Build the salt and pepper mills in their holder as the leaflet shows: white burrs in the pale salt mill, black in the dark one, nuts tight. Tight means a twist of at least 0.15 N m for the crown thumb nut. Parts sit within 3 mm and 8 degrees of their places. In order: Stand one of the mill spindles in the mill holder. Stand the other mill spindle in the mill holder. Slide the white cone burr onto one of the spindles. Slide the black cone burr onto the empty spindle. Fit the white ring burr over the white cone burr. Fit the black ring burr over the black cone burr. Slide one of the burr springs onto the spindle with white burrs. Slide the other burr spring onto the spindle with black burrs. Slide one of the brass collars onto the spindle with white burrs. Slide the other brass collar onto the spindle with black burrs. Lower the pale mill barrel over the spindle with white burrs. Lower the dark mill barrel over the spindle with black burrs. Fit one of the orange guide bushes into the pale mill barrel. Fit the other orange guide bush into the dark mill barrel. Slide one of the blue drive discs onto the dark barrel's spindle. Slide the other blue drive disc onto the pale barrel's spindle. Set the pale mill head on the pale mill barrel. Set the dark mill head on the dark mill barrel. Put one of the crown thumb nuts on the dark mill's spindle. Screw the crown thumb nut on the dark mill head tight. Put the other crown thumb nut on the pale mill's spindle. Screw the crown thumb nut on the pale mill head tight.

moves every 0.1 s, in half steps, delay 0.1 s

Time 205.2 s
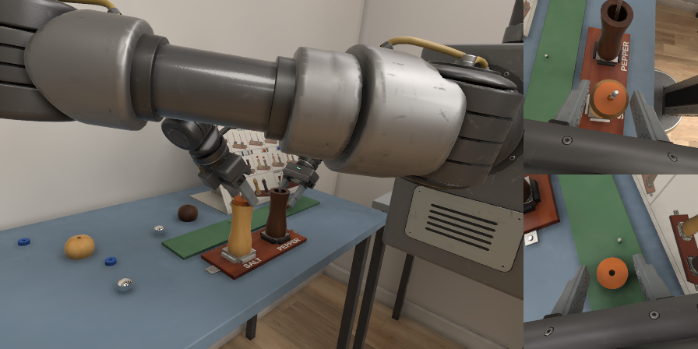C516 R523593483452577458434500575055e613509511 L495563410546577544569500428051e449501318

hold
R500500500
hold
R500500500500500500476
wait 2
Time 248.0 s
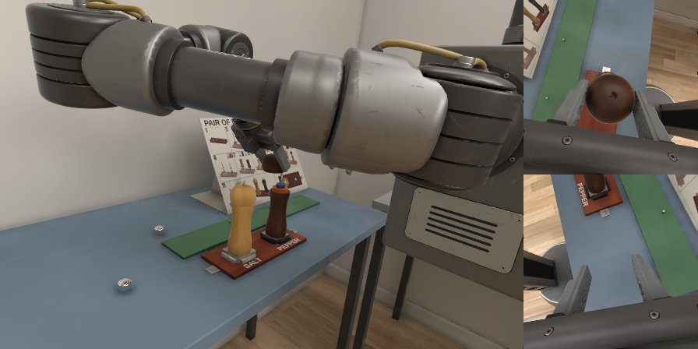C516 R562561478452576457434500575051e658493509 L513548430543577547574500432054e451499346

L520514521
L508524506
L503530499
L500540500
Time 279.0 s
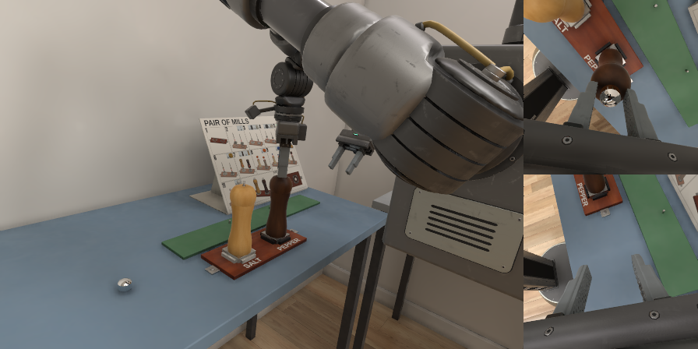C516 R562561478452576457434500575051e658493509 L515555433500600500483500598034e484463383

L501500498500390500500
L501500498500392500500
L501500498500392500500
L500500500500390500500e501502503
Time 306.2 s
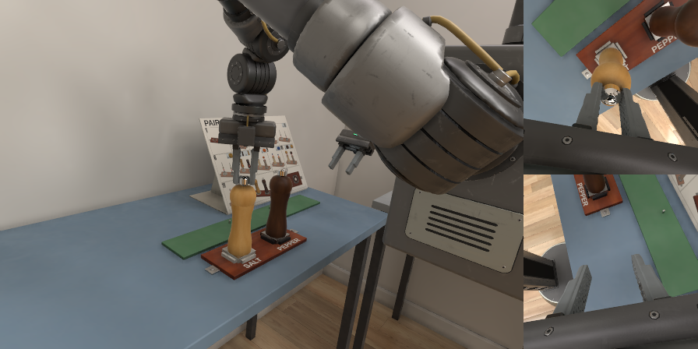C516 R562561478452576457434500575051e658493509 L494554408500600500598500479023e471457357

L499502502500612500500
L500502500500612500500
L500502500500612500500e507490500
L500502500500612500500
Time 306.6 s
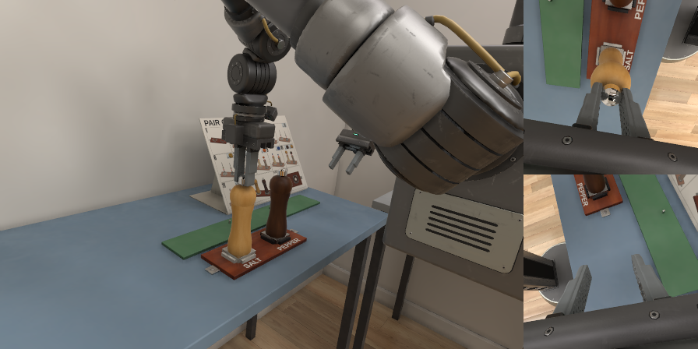C516 R562561478452576457434500575051e658493509 L494554408499600500553500415023e472455357

L500502500500610500500
L500502500500612500500e504492501
L500502500501604498500
L500502500500566500500
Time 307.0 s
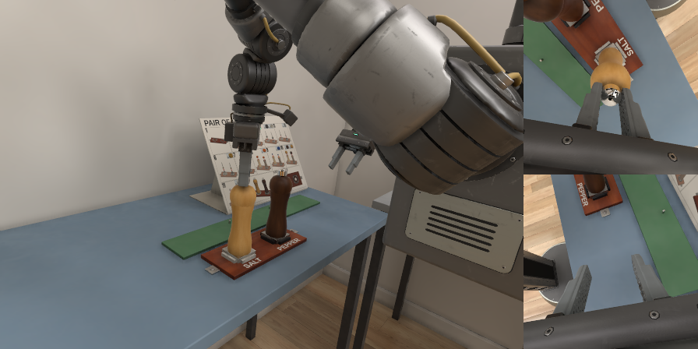C516 R562561478452576457434500575051e658493509 L494554408499600500477500403023e473453357

L500502500500526500500
hold
hold
L500502500500496500514
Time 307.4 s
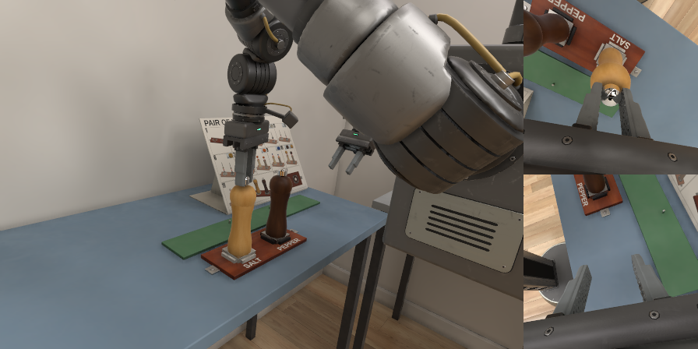C516 R562561478452576457434500575051e658493509 L494554408500600500458500409023e473453357

L500502500500490500511
L500502500500478500500
L500502500500462500500e500500500
L500500500500432500500
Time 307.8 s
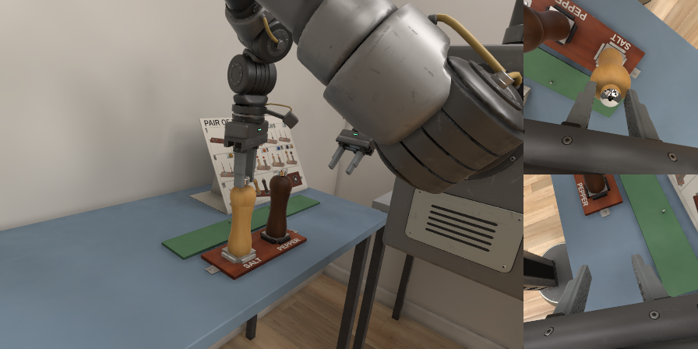C516 R562561478452576457434500575051e658493509 L494555408500600500468500405034e473454358

L500498500500402500500
L500498500500386500500e494506498
L500500500500386500500
L500500500500386500500
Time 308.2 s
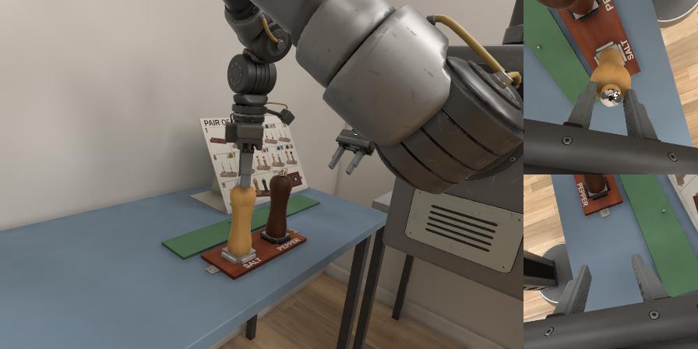C516 R562561478452576457434500575051e658493509 L494554408500600500535500406034e472455358

L500500500500384500500e494508498
L500500500500384500500
L500500500500384500500
L500500500500386500500e493508500
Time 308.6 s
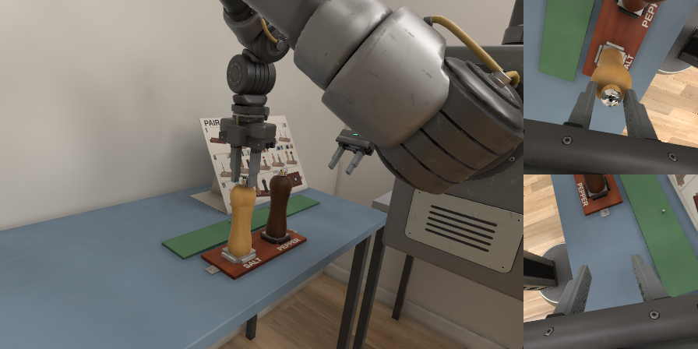C516 R562561478452576457434500575051e658493509 L494555408500600500593500462034e471457357

L500500500500384500500
L499500497499384502500
L501500498500384500500e496506499
L500500500500384500500
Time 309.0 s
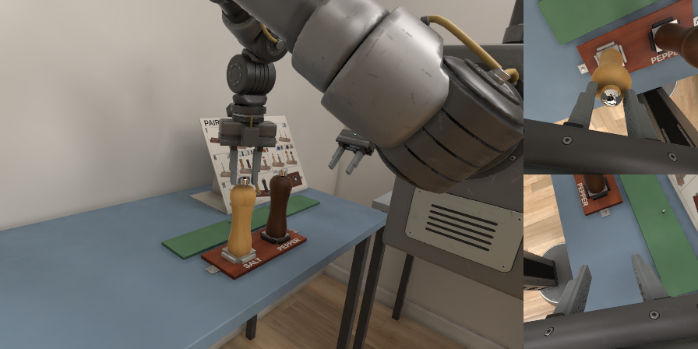C516 R562561478452576457434500575051e657493509 L494554408500600500591500542034e469459357

L500500500500384500500
L500500500500386500500e497508501
L500500500500386500500
L500500500500386500500
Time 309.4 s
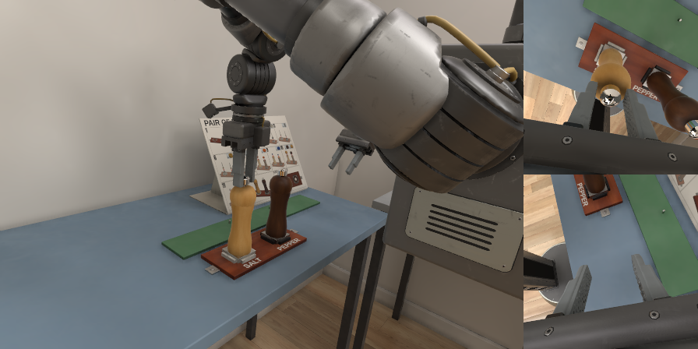C516 R562561478452576457434500575051e657493509 L494555408500600500531500595034e468460357

L501500498500384500500e494508501
L500500500500384500500
L500500500500384500500
L500500500498384499500e497508501
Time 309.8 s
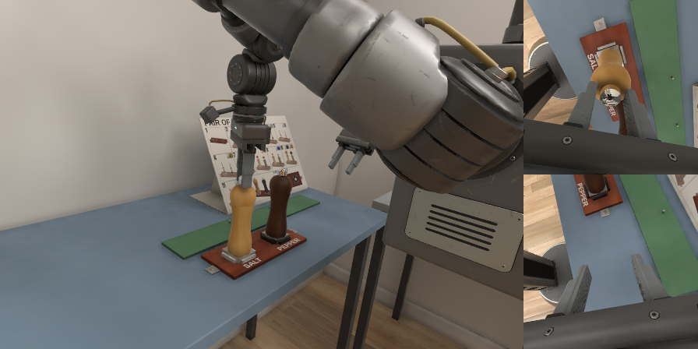C516 R562561478452576457434500575051e657493509 L494554408500600501451499587034e467462357

L500500500498386499500
L500500500500386500500
L501500498500384500500e496506499
L499500497500384500500
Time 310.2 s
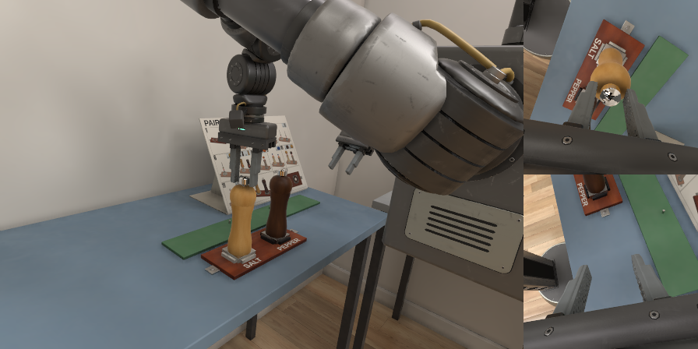C516 R562561478452576457434500575051e658493509 L494555408500600500403500523034e466464357

L500500500500392500500
L500500500500430500500
L500500500500472500500
hold
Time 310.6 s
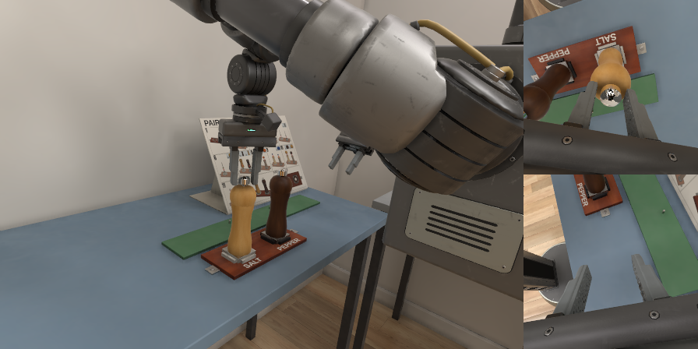C516 R562561478452576457434500575051e658493509 L494555408500600500407500463034e465465357

hold
L500500500500504500466
L500500500500510500500
L500500500500522500500
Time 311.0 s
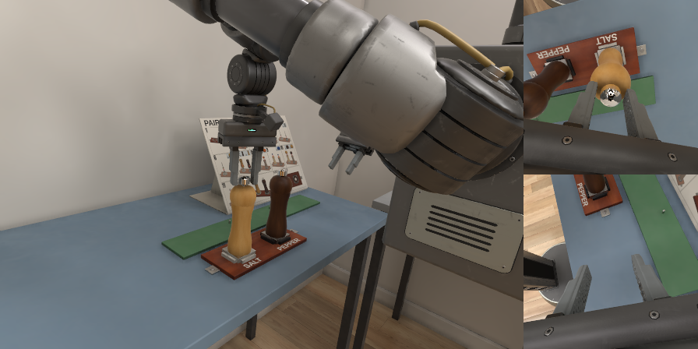C516 R562561478452576457434500575051e658493509 L494555408500600500407500464034e465465357

L500500500500538500500e504492501
L500500500500566500500
L500500500500592500500
L500500500500608500500e506490499
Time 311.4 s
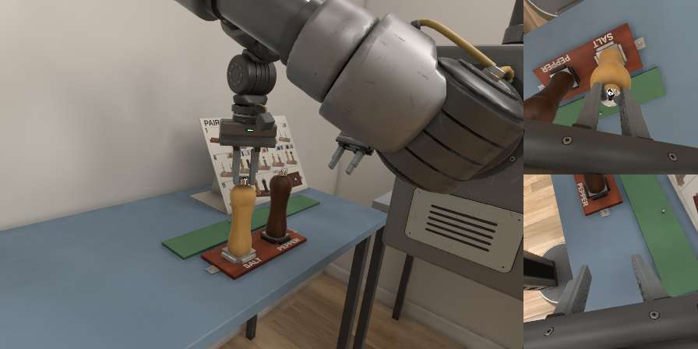C516 R562561478452576457434500575051e657493509 L494555408500600500400500499023e466464357

L498500499500610500500
L498500499500610500500
L500500500500610500500
L500500500500610500500e506488502
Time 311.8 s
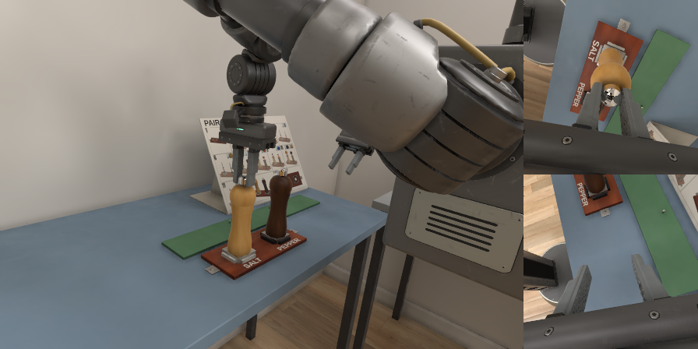C516 R562561478452576457434500575051e658493509 L494555408500600500428500569023e467463357

L500500500500610500500
L500500500500610500500
L500500500502610501500e506492499
L500500500500612500500
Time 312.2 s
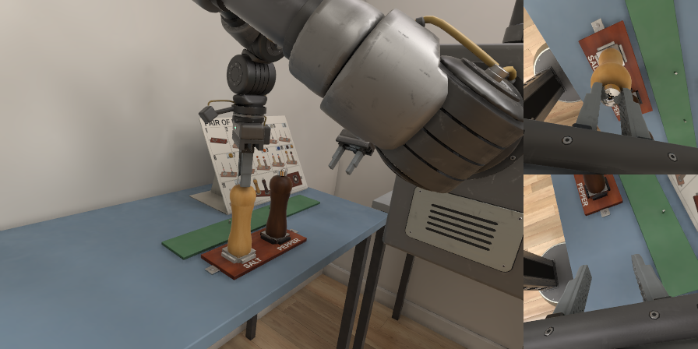C516 R562561478452576457434500575051e657493509 L494555408500600500498500600023e468461357

L500500500500610500500
L498500499500608500500e507488497
L498500499500610500500
L500500500500612500500
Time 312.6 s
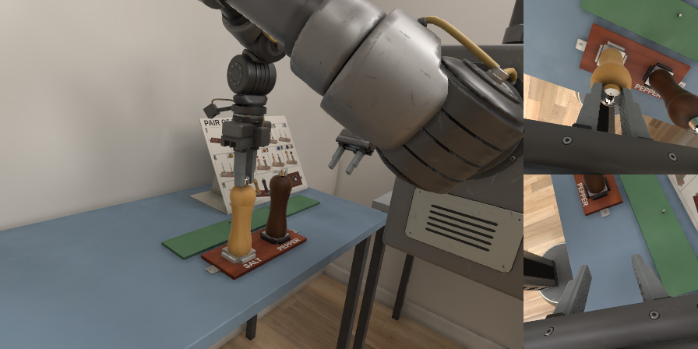C516 R562561478452576457434500575051e657493509 L494555408500600500569500572023e469459357

L500500500500610500500
L500500500500610500500e506490499
L500500500501610498500
L500500500500610500500
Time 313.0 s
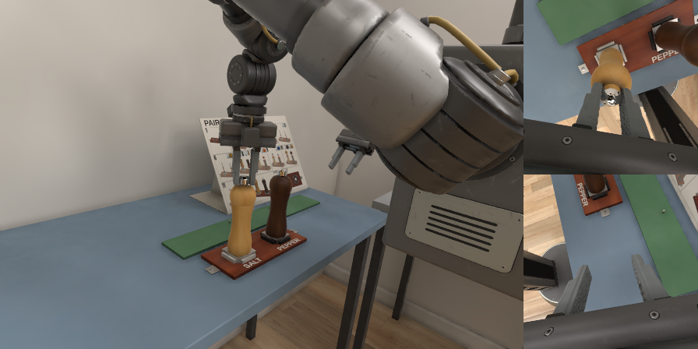C516 R562561478452576457434500575051e658493509 L494555408500600500600500501023e470458357

L500500500500610500500e507490500
L500500500500610500500
L500500500500610500500
L500500500500610500500e507490500
